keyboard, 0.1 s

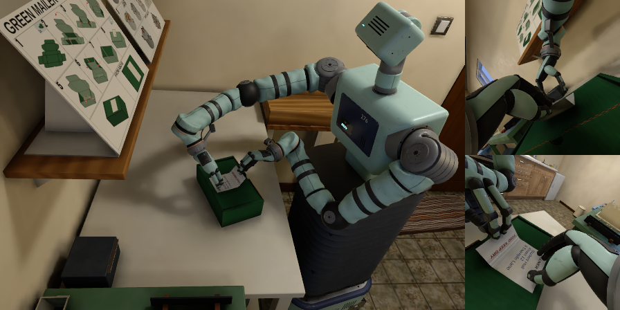R 6 724 748, 31 94 14, 42 0 -91, 31, tips 13 18 104, 17 61 106, 4 61 105. L 87 715 786, -63 72 -30, 56 69 46, 0, tips 12 -36 104, 18 -42 104, 3 -47 104. Base. Camera 824, 5 64 77, 100 -8 0

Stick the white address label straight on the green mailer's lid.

R> f4 x1
